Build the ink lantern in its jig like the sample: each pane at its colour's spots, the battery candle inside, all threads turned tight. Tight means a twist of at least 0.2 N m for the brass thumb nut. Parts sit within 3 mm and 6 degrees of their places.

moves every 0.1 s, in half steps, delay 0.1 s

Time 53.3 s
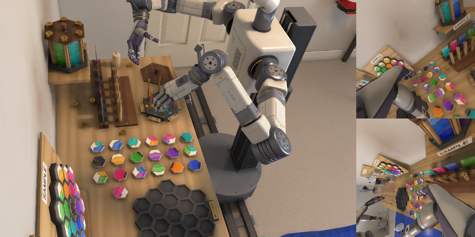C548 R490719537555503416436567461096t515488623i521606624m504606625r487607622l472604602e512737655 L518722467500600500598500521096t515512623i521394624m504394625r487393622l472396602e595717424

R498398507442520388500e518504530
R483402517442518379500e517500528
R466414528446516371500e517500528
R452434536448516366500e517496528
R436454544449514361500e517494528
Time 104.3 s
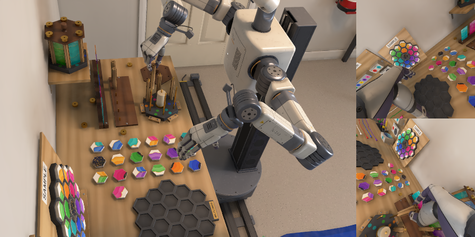C548 R498731524500600500427500432006t515531624i516560625m507545563r490543556l478542551e507694623 L538722422500600500598500521096t515512623i521394624m504394625r487393622l472396602e629720425

R500510500
R500506500
hold
hold
R500512500t502515495
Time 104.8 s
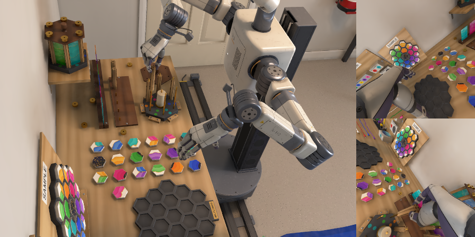C548 R498733524500600500425500433006t515531624i516560625m507545563r490543556l478542551e507694623 L538723422500600500598500521096t515512623i521394624m504394625r487393622l472396602e630720425

R500524500
R500544500
R500558500
R500574500
R500582500e490536502
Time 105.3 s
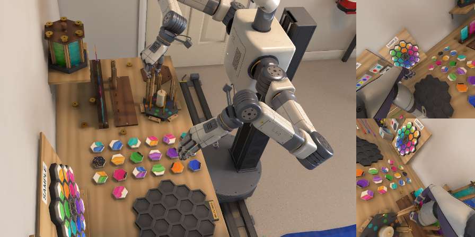C548 R498743524500600501425500433006t515532624i515560625m507545563r490543556l478542551e506698624 L538722422500600500598500521096t515512623i521394624m504394625r487393622l472396602e630720425

R500584500e491536499
R501578502e492536501
R501566502e493534498
R500554500
R500538500
